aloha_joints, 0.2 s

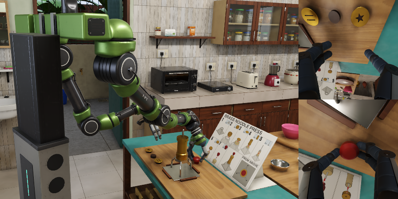R joints -13 44 35 -41 -82 -82, 698 -156 51, 0 0 -100, -20 98 0, 34, tips 0 -25 145, 12 26 146, -12 26 146. L joints -16 15 94 -30 -85 -99, 623 101 132, 24 -23 -94, 48 87 -9, 72, tips 0 45 145, 12 -44 147, -12 -44 147. Torso joints 683. Base. Camera -526 -1037 774, 67 70 -25, 73 -69 2
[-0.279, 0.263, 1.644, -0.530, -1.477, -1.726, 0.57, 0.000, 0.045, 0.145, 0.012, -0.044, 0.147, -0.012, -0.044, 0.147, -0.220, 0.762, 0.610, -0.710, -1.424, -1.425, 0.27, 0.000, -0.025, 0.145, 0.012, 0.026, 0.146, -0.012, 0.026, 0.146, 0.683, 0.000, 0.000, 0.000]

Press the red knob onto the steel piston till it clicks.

[-0.279, 0.263, 1.644, -0.530, -1.477, -1.726, 0.57, 0.000, 0.046, 0.145, 0.012, -0.044, 0.147, -0.012, -0.044, 0.147, -0.220, 0.711, 0.797, -0.702, -1.519, -1.523, 0.15, 0.000, -0.010, 0.140, 0.012, 0.012, 0.142, -0.012, 0.015, 0.143, 0.683, 0.000, 0.000, 0.000]
